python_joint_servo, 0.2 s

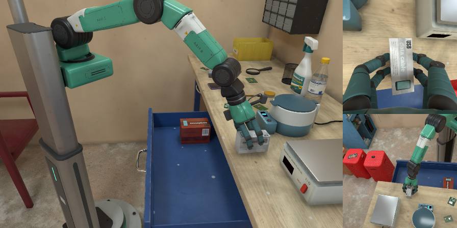R joints 75 68 64 5 22 53, 252 -706 923, 14 -41 -90, -69 -69 21, 37, tips 18 -27 146, 18 26 146, -18 25 146, -18 -28 146. Torso joints 924. Camera -425 -947 1410, 65 58 -50, 66 -75 0
arm.servo_j([1.317, 1.186, 1.124, 0.086, 0.382, 0.925])
arm.gripper.move(0.037)
arm.move_thumb(0.018, -0.027, 0.146)
arm.move_index(0.018, 0.026, 0.146)
arm.move_middle(-0.018, 0.025, 0.146)
arm.move_ring(-0.018, -0.028, 0.146)
torso.move(0.924)

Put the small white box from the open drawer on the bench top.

arm.servo_j([1.317, 1.190, 1.123, 0.086, 0.379, 0.924])
arm.gripper.move(0.022)
arm.move_thumb(0.018, -0.014, 0.142)
arm.move_index(0.018, 0.008, 0.140)
arm.move_middle(-0.018, 0.007, 0.140)
arm.move_ring(-0.018, -0.007, 0.140)
